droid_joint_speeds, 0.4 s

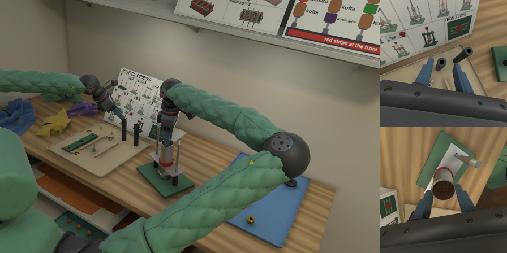R joints -31 128 48 115 123 -85 -41, 638 -295 194, -1 0 -100, -100 -1 1, 47. L joints 118 32 -109 96 -68 44 2, 862 -27 147, 34 -55 -77, -85 -53 0, 40. Torso joints 385. Base. Camera -399 -463 843, 87 7 -48, 14 -98 11

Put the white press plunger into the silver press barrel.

[0.04, -0.09, -0.03, -0.14, -0.11, -0.19, -0.47, 0.57, 0.00, 0.00, 0.00, 0.00, 0.00, 0.00, 0.00, 0.64, 0.000, 0.000, 0.000, 0.000]
